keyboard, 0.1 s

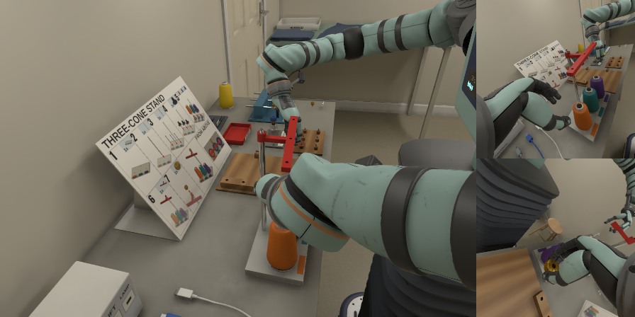R 110 423 713, 0 100 0, 23 0 -97, 21, tips 13 22 105, 20 56 106, 5 57 105. L 53 338 359, 27 89 36, 69 9 -72, 36, tips 13 -15 104, 20 -64 106, 5 -64 105. Base. Camera 587, -4 55 83, 100 7 0

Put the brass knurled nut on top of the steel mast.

R> a8 r20 s7 q3 x15 L> r6 w6 i2 q2 l3
